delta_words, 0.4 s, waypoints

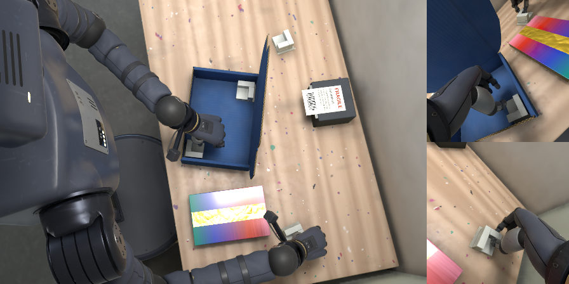R 257 1232 2, 0 100 0, 93 0 37, 3, tips 15 34 124, 16 60 125, 7 45 62, -10 42 56, -22 42 51. L -7 1196 256, -8 100 -6, -99 -7 11, 16, tips 15 -25 124, 15 -69 125, 6 -43 74, -10 -40 66, -22 -39 60. Base. Camera 1266, 1 98 21, 100 -1 0

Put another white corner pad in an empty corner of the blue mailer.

R right 0 close 3t501513495i502487495m500500500r499500500l501499501 L right 10 up 16 away 65 tipnear 7 ccw 8 tipright 1 open 4t500503500i500498500m500500500r500499499l500500500 B500500500
